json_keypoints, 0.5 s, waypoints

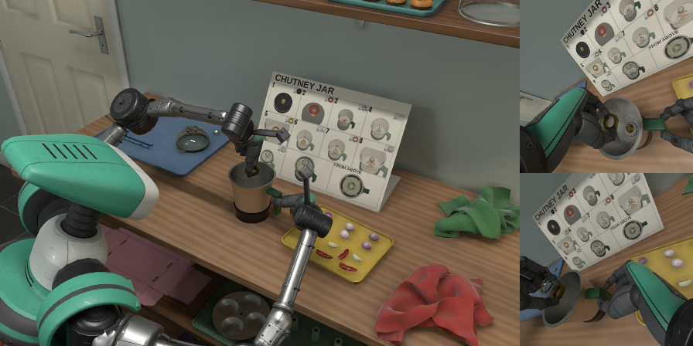R 637 -36 93, -35 85 -41, 93 25 -28, 9, tips 15 30 124, 15 63 125, 6 45 63, -10 41 57, -21 41 51. L 603 56 148, -4 5 -100, -66 -75 -1, 17, tips 15 -23 124, 15 -67 125, 6 -43 68, -10 -41 61, -22 -40 55. Base. Camera 160 -889 878, 36 73 -58, 90 -44 0
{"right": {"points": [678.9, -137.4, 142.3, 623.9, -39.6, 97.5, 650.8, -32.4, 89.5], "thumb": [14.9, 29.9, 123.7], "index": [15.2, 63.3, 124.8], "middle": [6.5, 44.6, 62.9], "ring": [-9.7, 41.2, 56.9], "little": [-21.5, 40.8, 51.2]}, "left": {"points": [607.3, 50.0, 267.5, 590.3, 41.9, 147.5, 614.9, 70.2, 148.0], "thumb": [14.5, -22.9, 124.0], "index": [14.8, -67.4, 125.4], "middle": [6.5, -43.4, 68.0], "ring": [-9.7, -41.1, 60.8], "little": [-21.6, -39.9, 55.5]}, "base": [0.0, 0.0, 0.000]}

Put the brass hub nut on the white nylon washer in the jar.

{"right": {"points": [679.0, -137.3, 142.3, 628.1, -38.4, 96.2, 646.6, -33.4, 90.7], "thumb": [16.3, 41.6, 120.5], "index": [16.8, 52.0, 121.5], "middle": [6.5, 44.6, 62.8], "ring": [-10.2, 43.6, 55.6], "little": [-21.5, 41.9, 51.2]}, "left": {"points": [610.0, 44.1, 206.6, 593.9, 45.4, 87.2, 608.7, 62.4, 87.5], "thumb": [14.8, -27.4, 123.2], "index": [15.3, -62.5, 124.4], "middle": [6.4, -43.4, 67.9], "ring": [-9.7, -41.2, 60.5], "little": [-21.4, -40.0, 55.6]}}
